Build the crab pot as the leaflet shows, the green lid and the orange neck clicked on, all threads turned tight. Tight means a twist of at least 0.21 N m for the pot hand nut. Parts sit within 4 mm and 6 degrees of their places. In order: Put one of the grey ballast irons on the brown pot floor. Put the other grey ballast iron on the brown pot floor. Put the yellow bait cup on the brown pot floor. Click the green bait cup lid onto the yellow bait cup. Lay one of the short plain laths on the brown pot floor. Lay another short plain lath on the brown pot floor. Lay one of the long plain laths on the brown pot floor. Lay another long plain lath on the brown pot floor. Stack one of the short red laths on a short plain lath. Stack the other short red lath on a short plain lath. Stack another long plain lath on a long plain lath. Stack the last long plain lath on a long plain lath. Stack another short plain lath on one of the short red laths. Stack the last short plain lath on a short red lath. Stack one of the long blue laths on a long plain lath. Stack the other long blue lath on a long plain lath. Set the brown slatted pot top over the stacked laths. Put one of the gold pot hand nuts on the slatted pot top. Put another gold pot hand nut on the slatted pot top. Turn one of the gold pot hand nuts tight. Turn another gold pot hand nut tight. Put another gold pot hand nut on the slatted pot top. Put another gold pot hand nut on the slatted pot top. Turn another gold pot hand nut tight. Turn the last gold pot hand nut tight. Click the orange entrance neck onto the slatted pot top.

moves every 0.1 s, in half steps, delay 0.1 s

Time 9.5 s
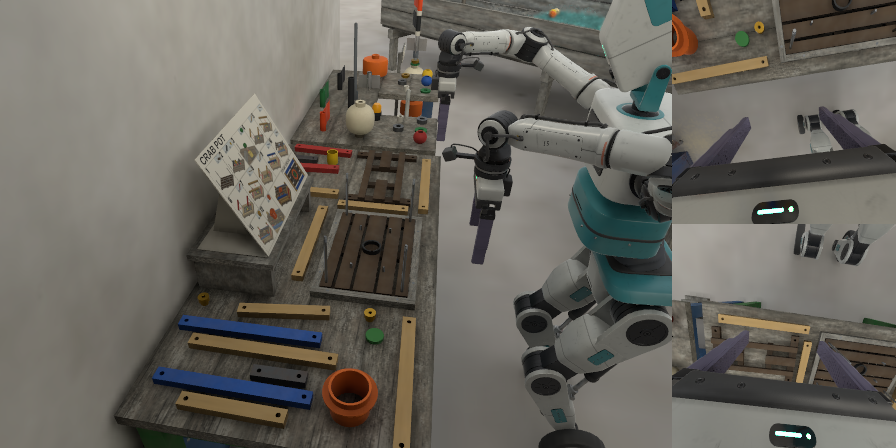C535 R583661606500600500481500402128e650604637 L577663465500600500519500598128e634588416

hold
B503500502
B512500508
B524500517
B535501525
L496502498 B545501531
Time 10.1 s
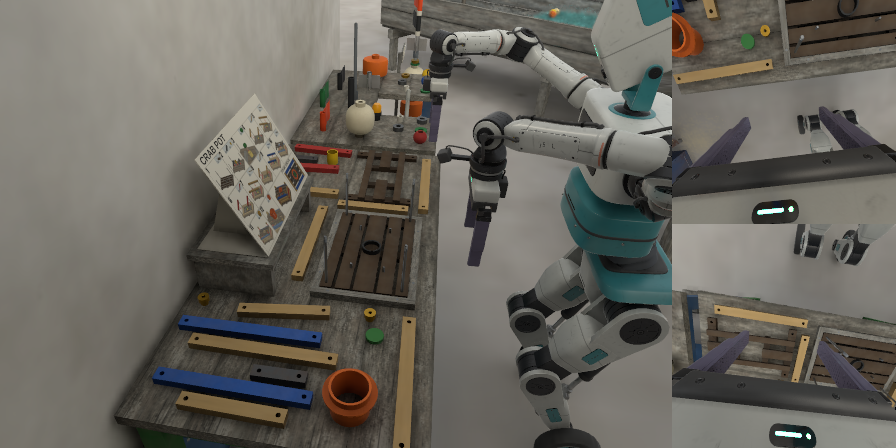C535 R570661602500600500485500401128e635604637 L571663461499600500514500599128e630588415

B553502537
R496502498 B559502541
B562503544
R499500497 L501502498 B564503545
B563503544
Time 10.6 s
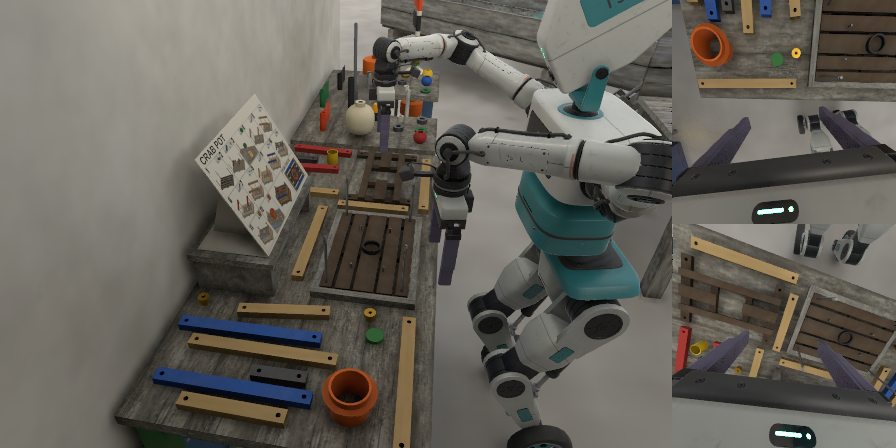C535 R526661584500600500501500400128e585604629 L550663445500600500499500600128e616589409

B559502542
B554502539
B547502534
B538501527
B527500519
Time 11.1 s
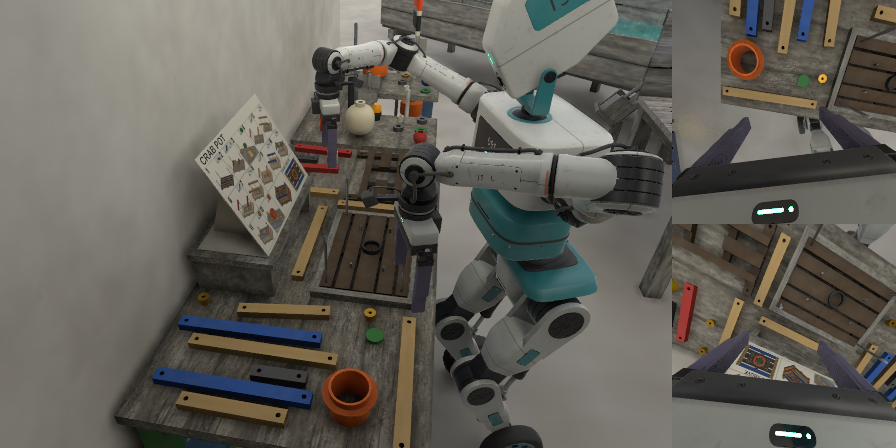C535 R490661562500600500515500401128e543604615 L534664428500600500485500599128e604589402

R503498503 L501498503 B516500511
R505498504
hold
R502498501 L502498501
hold
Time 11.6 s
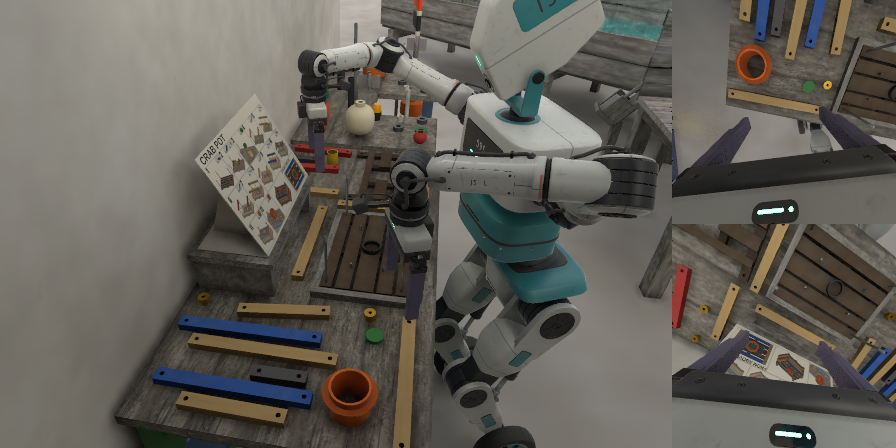C535 R487661559500600500517500401128e538604613 L532663426500600500483500598128e602588401

hold
hold
hold
R499484502500500500460
R499466508500504500460
R500450533501520498460
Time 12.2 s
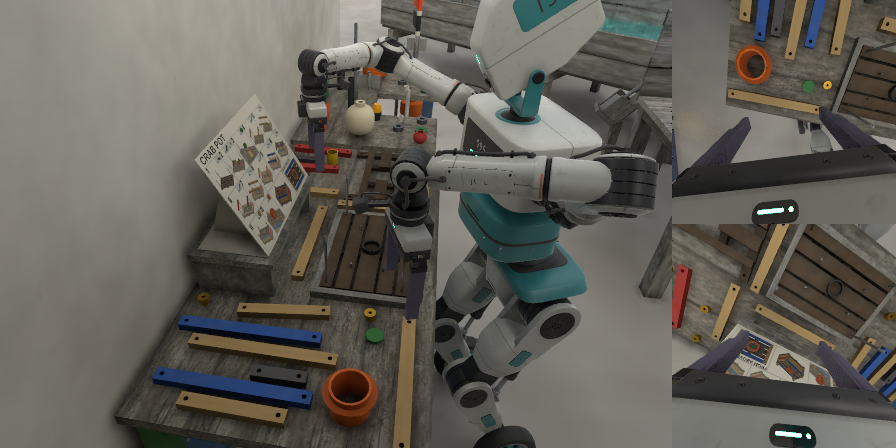C535 R486658560500600500517500401128e538603613 L532663426500600500483500598128e602588401

R500444564500542496460
R498462591500564496460
R496488610500580496464
R494508614499586493500e531510552
R493520611496588494500e530514549
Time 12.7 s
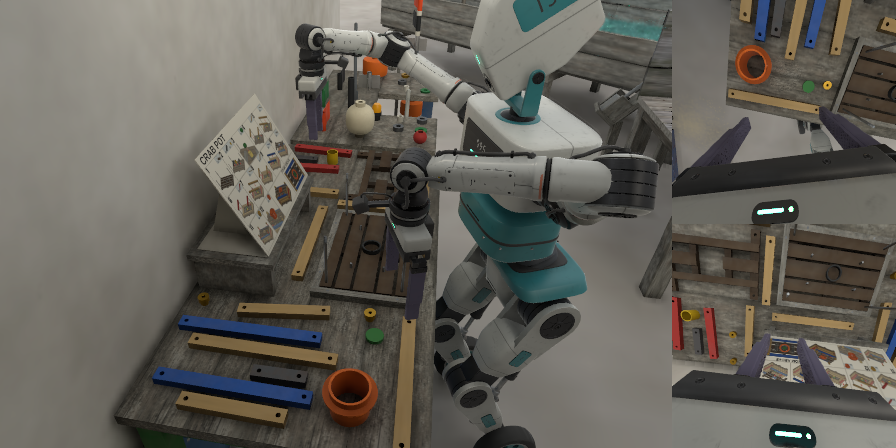C535 R485650585504600497455500411046e545603623 L532663426500600500483500598128e602588401

R491528608496588494500e529522546
R489534607497588497500e527524543
R488540604497588497500
R488542600495586498500
R484546598494586499500
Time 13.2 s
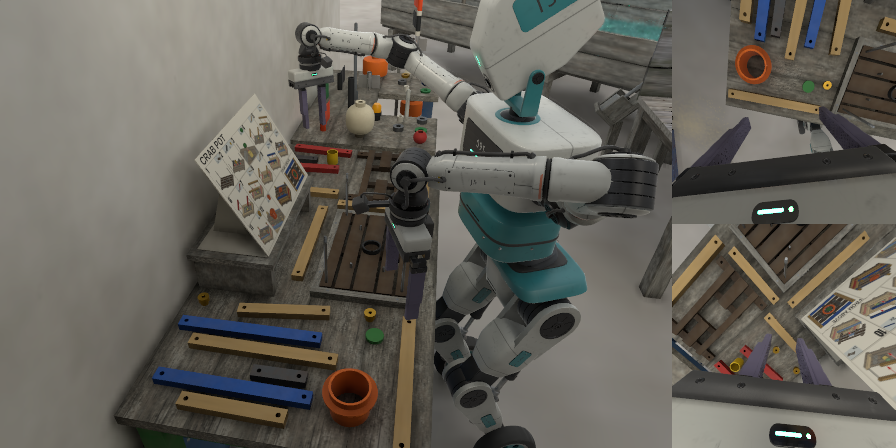C535 R483659612504599490406500467046e553610635 L532663426500600500483500598128e602589401

R482550597496588500500
R481554595496588500500
R479556594495588502500
R478558593494588504500e518520519
R476560592496588505500
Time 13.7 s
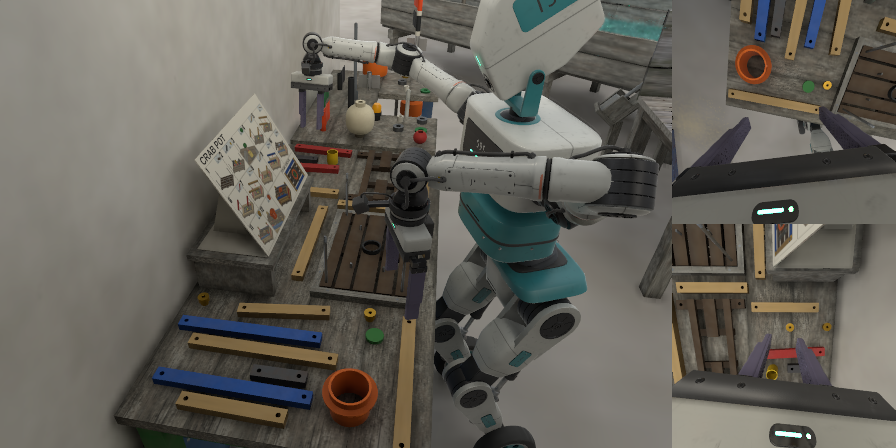C535 R478673638492599485413500549046e558618642 L532663426500600500483500598128e602588401

R472564591498588505500
R471568588498588505500
R470570585499588508500
R470574581499586508500
R471572573499578506500
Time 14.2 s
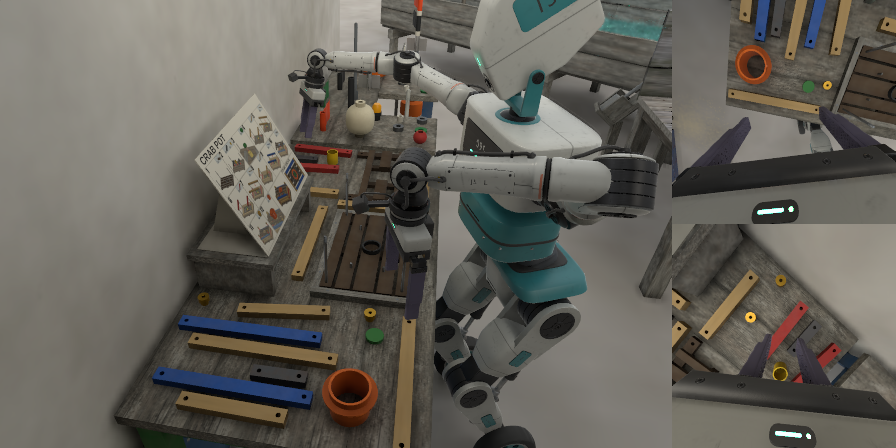C535 R471692663478597495479500598046e556625642 L532663426500600500483500598128e602588401

R474566558502564505500
R480554535503540503500
R490538513501518503500
R495520502502506501500
hold
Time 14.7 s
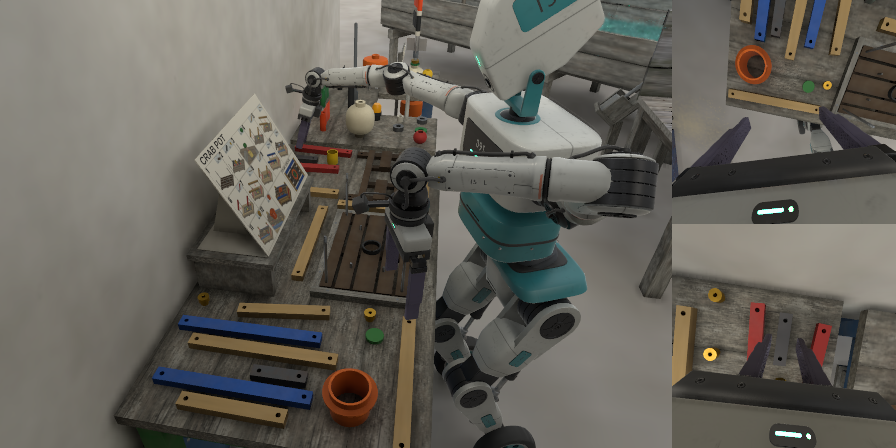C535 R466707674475597505521500598046e550631638 L532663426500600500483500598128e602588401

hold
hold
R500514500
R500532500500498500500
R501552498
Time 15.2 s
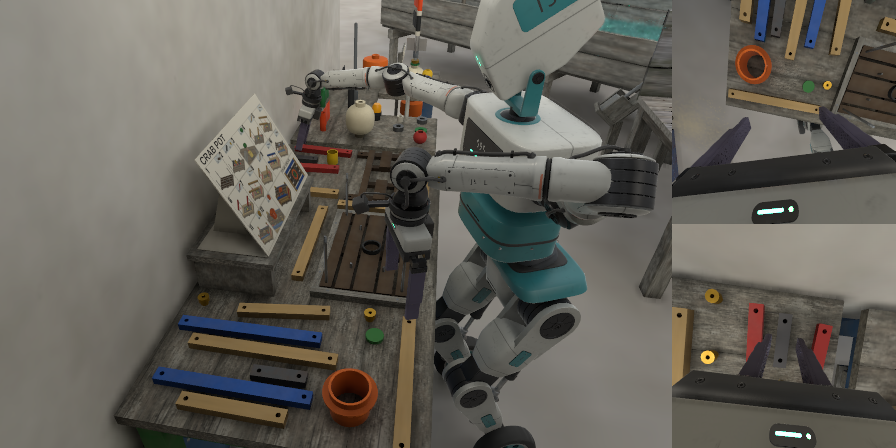C535 R466710674475597505520500598046e549633637 L532663426500600500483500598128e602588401

R501562498499498502500
R500552500499498502500
R500536500
R500516500
R500504500
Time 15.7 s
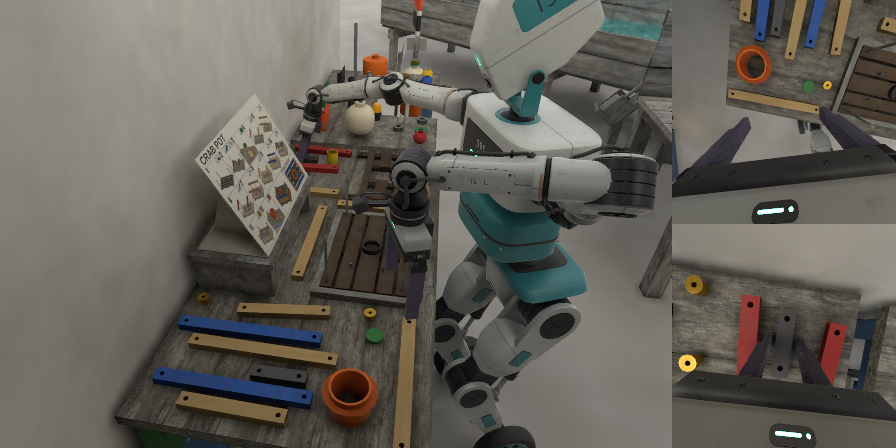C535 R466722673475597505519500598046e548639636 L532663426500600500483500598128e602588401

hold
R500500500500500500469
hold
hold
hold
hold
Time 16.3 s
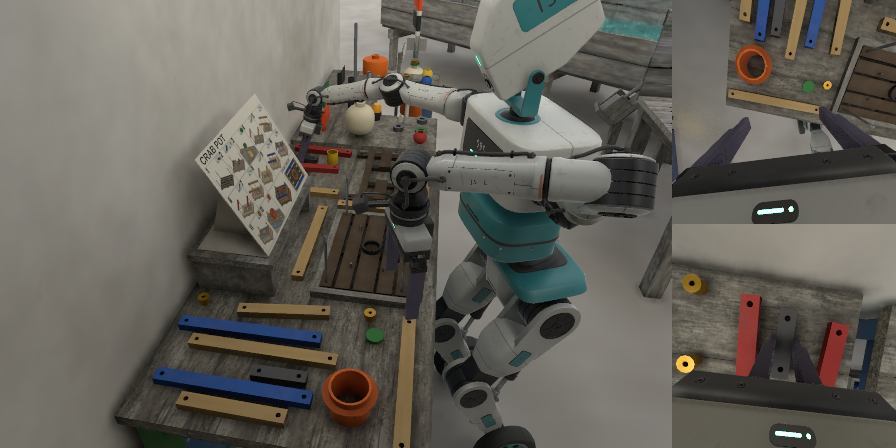C535 R466722674474597505519500598030e548639636 L532663426500600500483500598128e602588401

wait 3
R501484498
R502466495
R510450474500500500500
R520440452
R527438435
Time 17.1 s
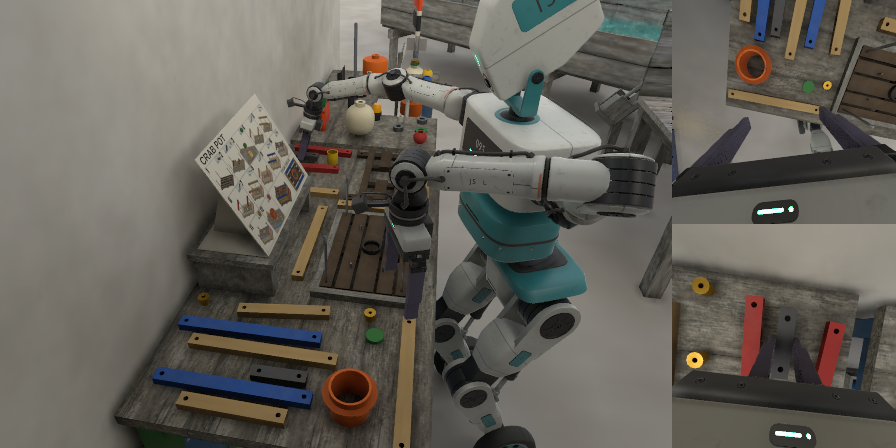C535 R468715670475597505519500598030e555631642 L531663426500600500483500598128e602588401

R537440418
R542440403
R545440395
R548442394
R551444398
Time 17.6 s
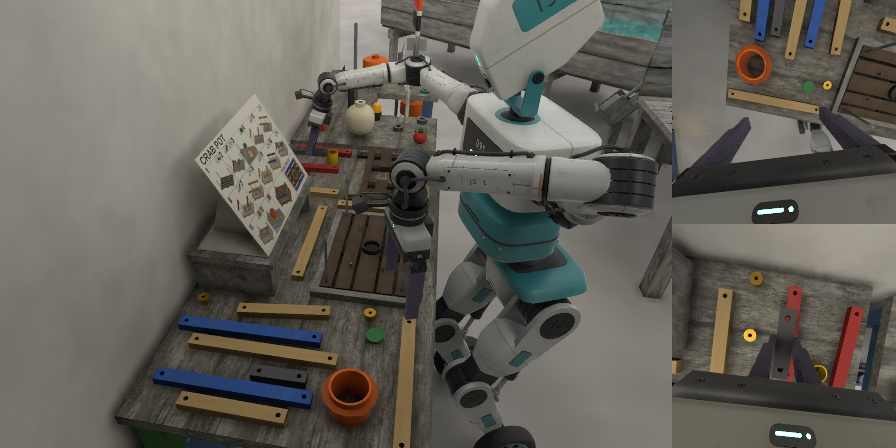C535 R480698643474597506519499598030e571628651 L532663426500600500483500598128e602588401

R551442398
R551444398
R551444398
R553446397
R555448398e486476492
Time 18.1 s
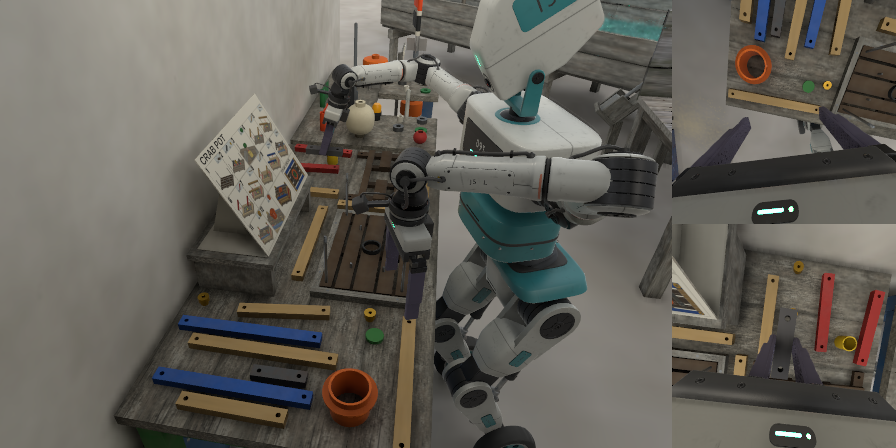C535 R492684618474596505519500598030e574627652 L532663426500600500483500598128e602588401

R556450396e479468488
R557452394e471462482
R557460394e463454475
R558466392
R560474391
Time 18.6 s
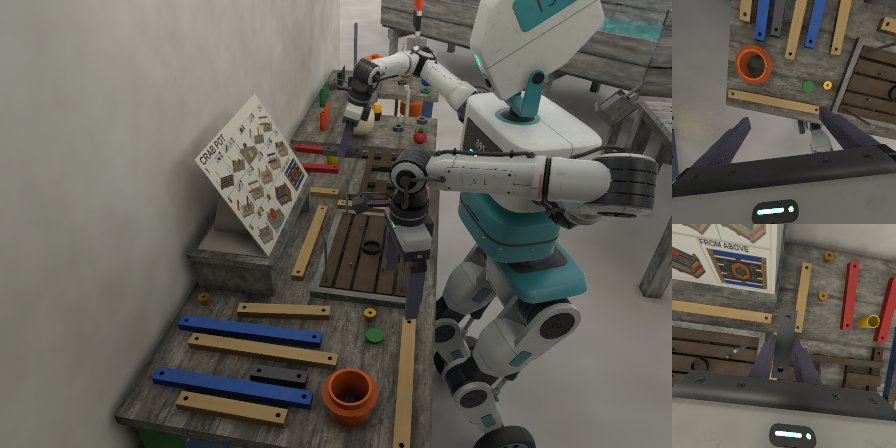C535 R508673590474596505519500598030e566616646 L532663426500600500483500598128e602588401

R561484389
R559498389e443440437
R557516390e440442424
R553540397e435456416
R544566412e435478416
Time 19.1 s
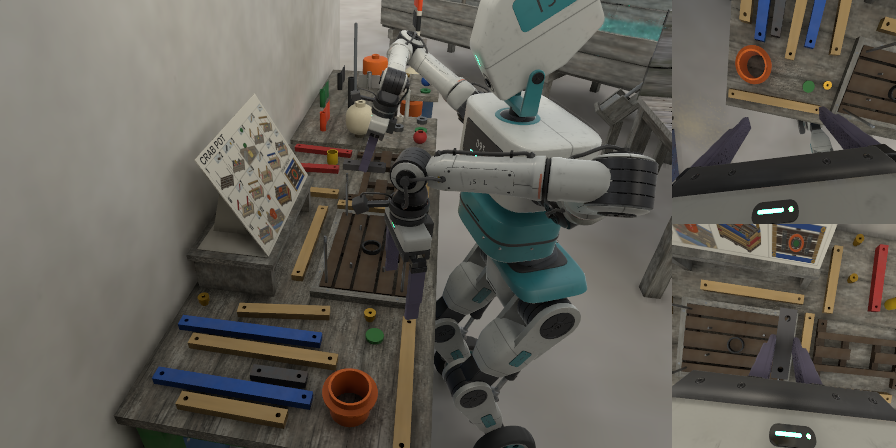C535 R523673560474596506519500598030e550602628 L532663426500600500483500598128e602588401

R529592441e441508432
R518610466e448534450
R509612484e455548464
R506598496e466550474
R503570499e478538481
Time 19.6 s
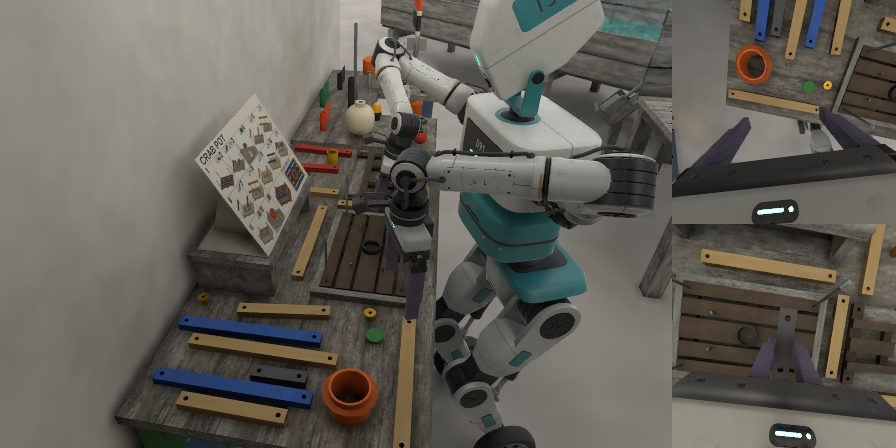C535 R528700549474597505519500598030e536610615 L532663426500600500483500598128e602588401

R503540499e488522488
R503516499e495508491
hold
hold
hold
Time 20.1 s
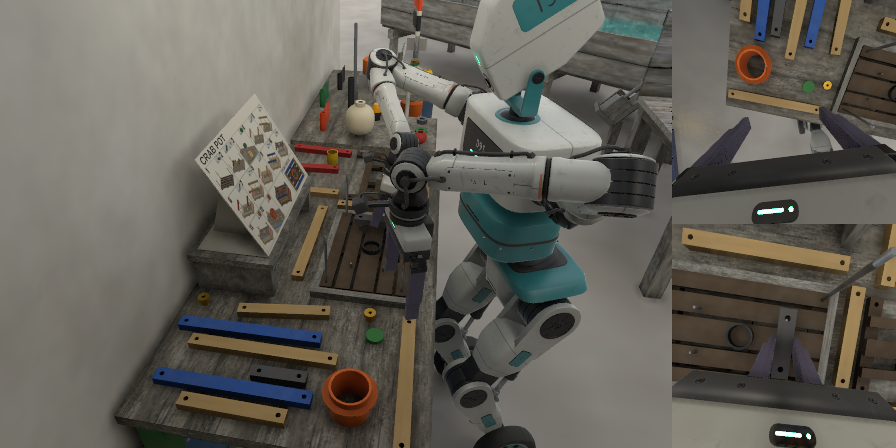C535 R529708549475597505519500598030e535613614 L532663426500600500483500598128e602588401

hold
R500504500
R502512501
R503514499
R501510498
R500510500
R500510500
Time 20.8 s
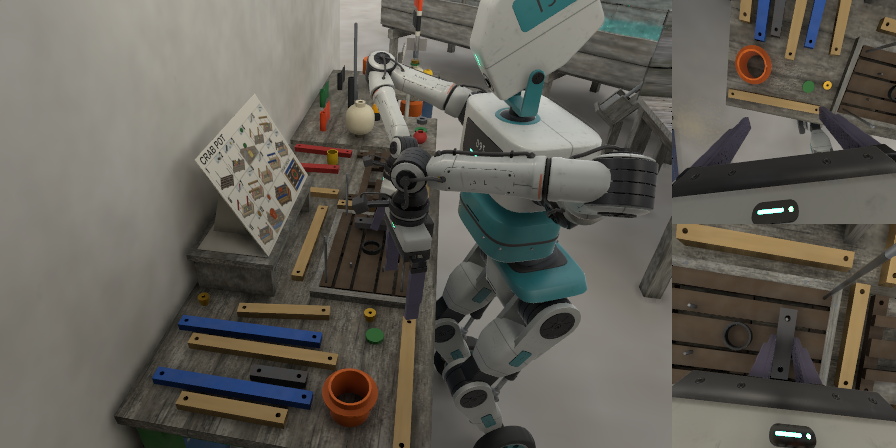C535 R529712549475597505519500598030e533615613 L532663426500600500483500598128e602588401

R500506500
hold
hold
hold
R500504500
R500514500500500500514
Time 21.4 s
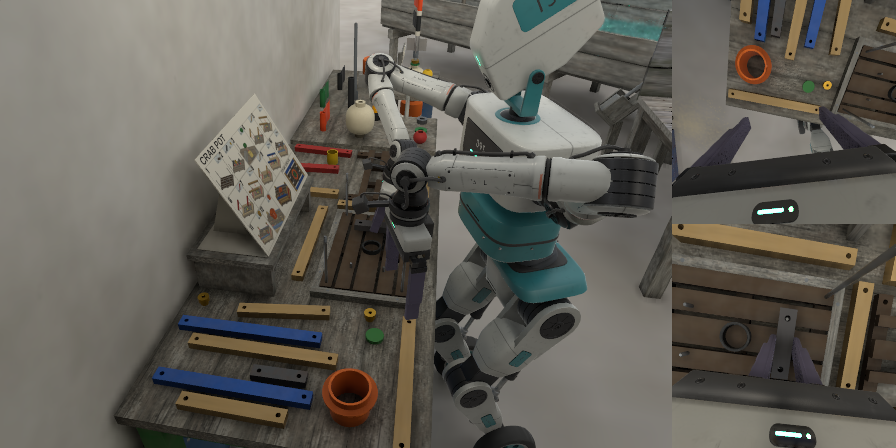C535 R529714549475597505519500598030e533617613 L532663426500600500483500598128e602588401

hold
hold
hold
hold
hold
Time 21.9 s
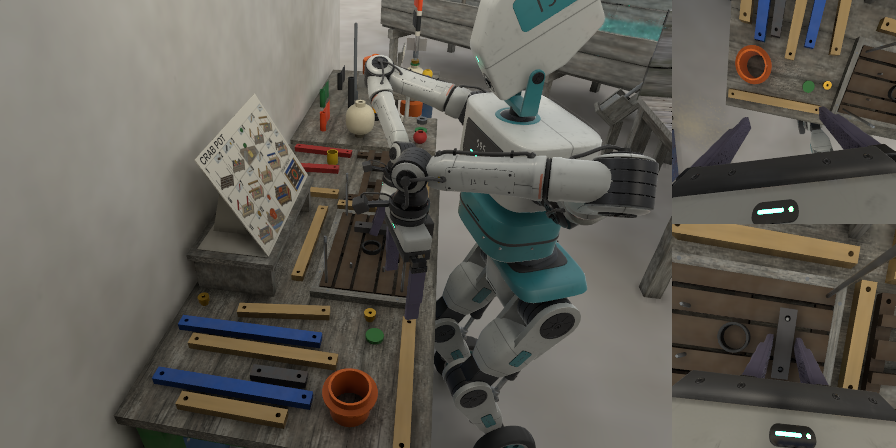C535 R529715549475597505519500598044e533617612 L532663426500600500483500598128e602588401

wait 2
R500486500 L494488504
R500468504 L487480509
R495454522 L470502522
R487448543500500500514e543472559 L455532532e446506517
R479458576e567486590 L464542526e455524502
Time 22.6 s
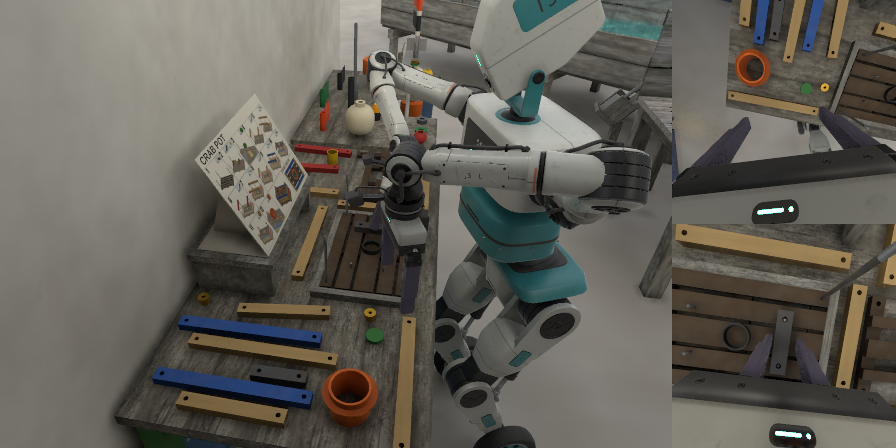C535 R528707552475597505519500598044e538613620 L527663429500600500483500598128e595588404

R472472601501500498500e589516613 L484534510e476528489
R471480612e603552617 L498518504e494518489
R468486613500500496500
R468492615501500494500
R467494617501500494500
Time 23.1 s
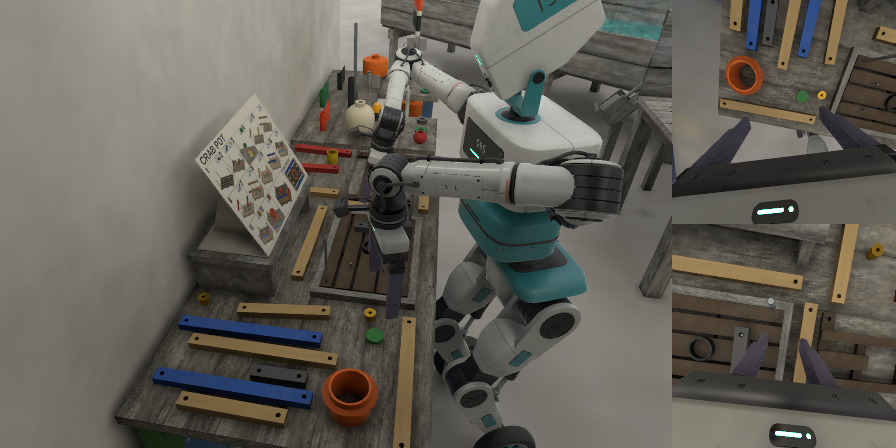C535 R520701581477597503519501598058e566624648 L523669432500600500483500599128e592591403

R469494616501500494500
R469496616501500494500
R468498615501500492500
R468498615501500492500
R468500615501500492500
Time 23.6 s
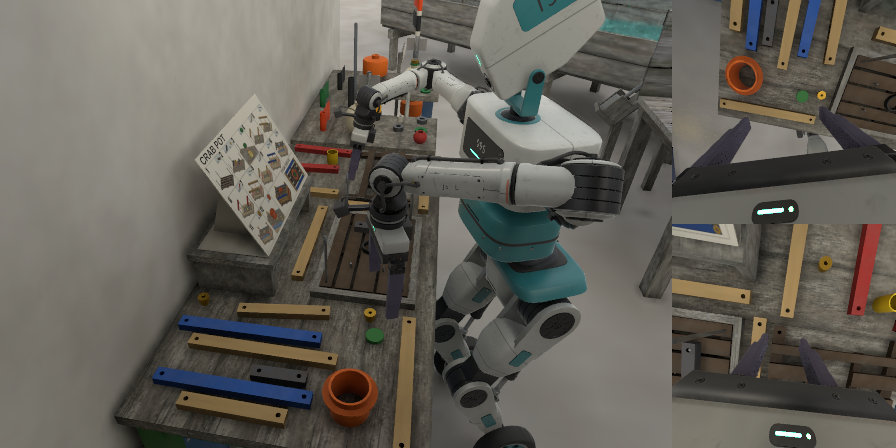C535 R512700612485599502519501598058e584634655 L523669432500600500483500598128e592591403

R468500615501500494500
R468500615499500493500
R469502616500500491500
R468504613501500492500
R467504612501500492500
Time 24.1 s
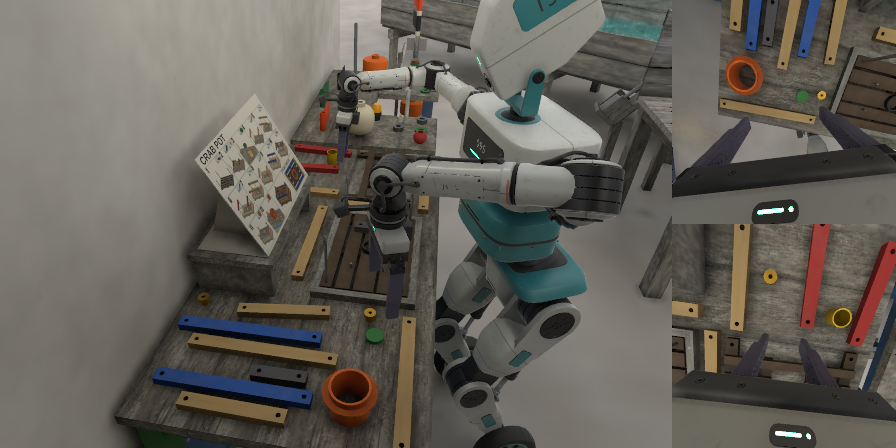C535 R503700647494600500519501598058e582633655 L523669432500600500483500598128e592591403

R466506608501500492500
R471508597501500492500
R479512570e452482480
R486512540503500499500
R490504517
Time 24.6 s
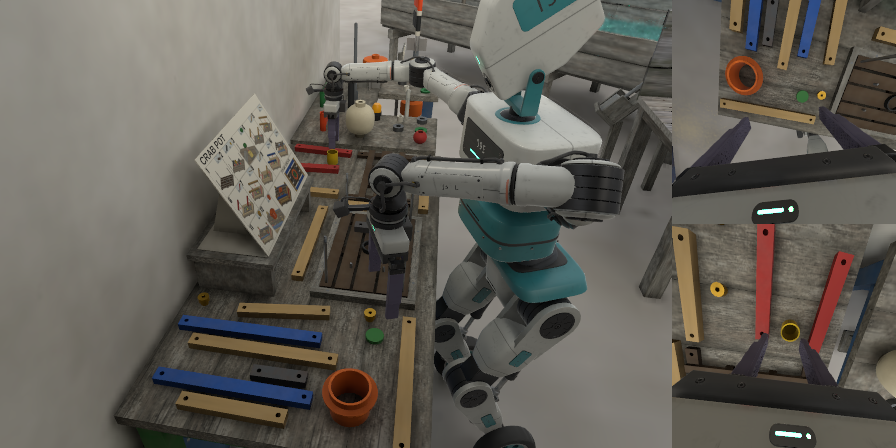C535 R497703669500600499519501598058e570629650 L523669432500600500483500598128e592592403

R496502505503500499500
hold
hold
R502488495
R508472488
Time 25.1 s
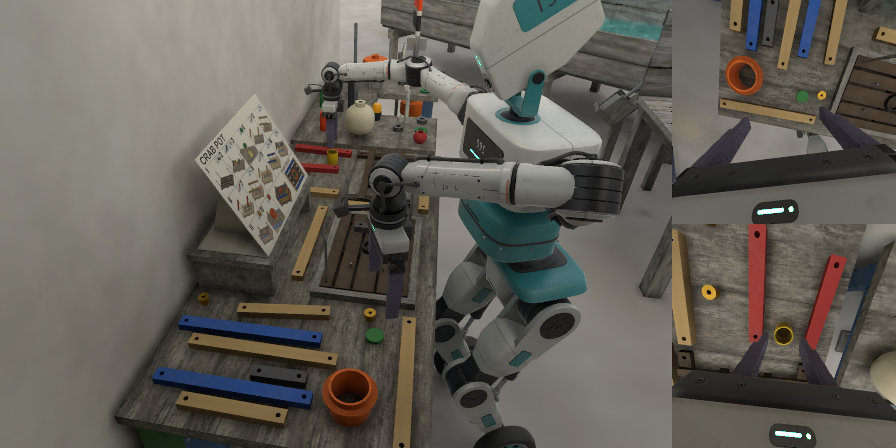C535 R497703670500600500519500598058e569629650 L523669432500600500483500598128e592592403

R523460469
R543456445
R557460427
R565466420
R567474414
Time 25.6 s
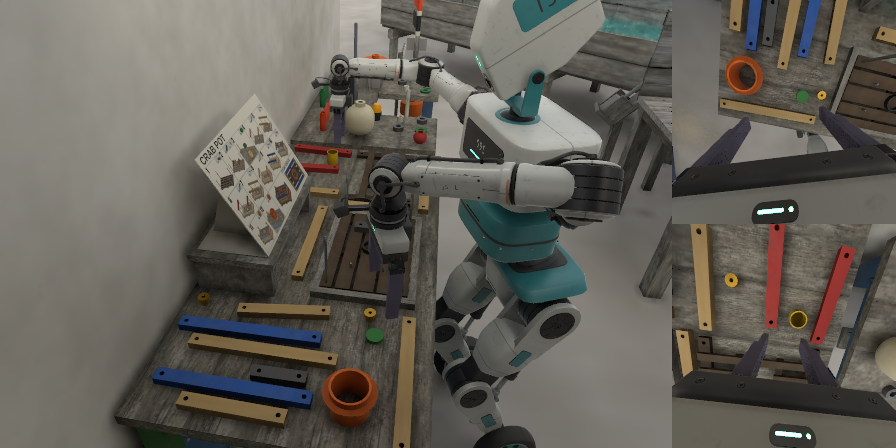C535 R507692657499600501519499598058e584634655 L524669432500600500483500598128e592592403

R571480411
R572484410
R569488411e534530502
R565496415
R559504423
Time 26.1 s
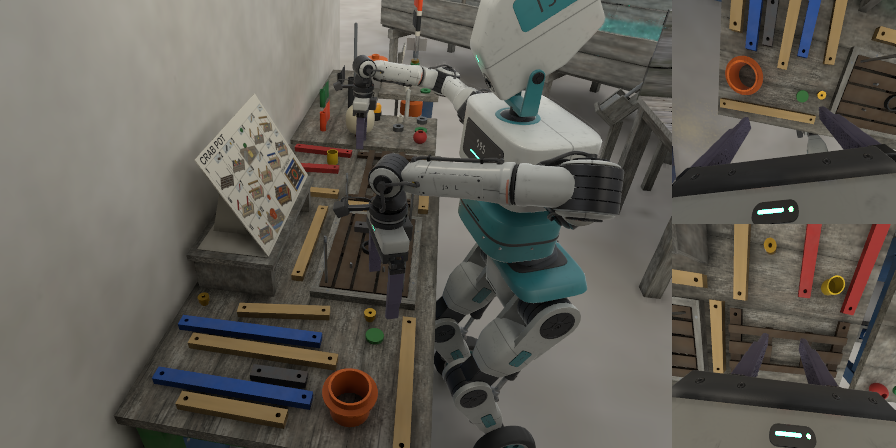C535 R525687633498600501519499598058e595642656 L524669432500600500483500598128e592592403

R542510447
R525514470
R510510487
R504504495
hold
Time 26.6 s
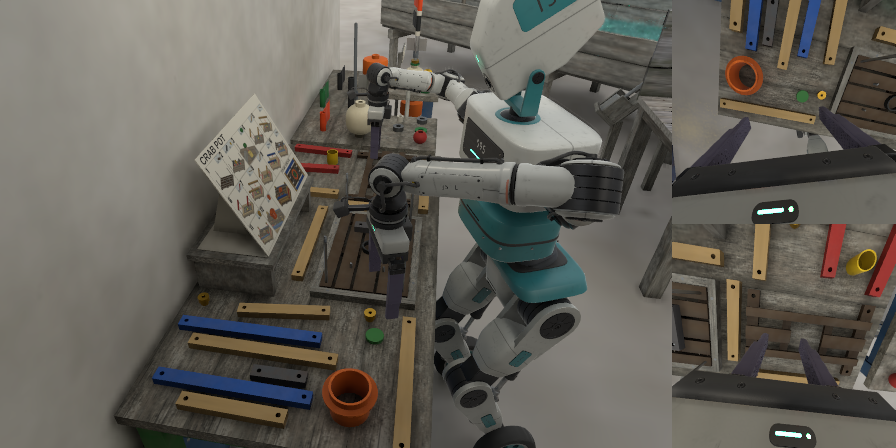C535 R533689623500600500519500598058e597643656 L523669432500600500483500599128e592592403

hold
B500500499
B500500493
B500500482
L500500500 B500500468
L499500502 B500500456
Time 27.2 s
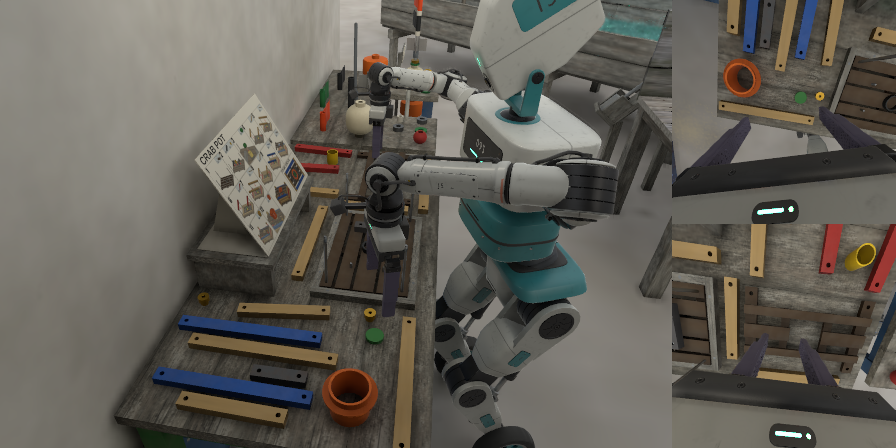C535 R537689626500600500523500597058e604643658 L520669436500600500486500599128e586592405

R501500503 B500500446
L499500502 B500500437
R502500501 B500500431
L499500502 B500500428
B500500427
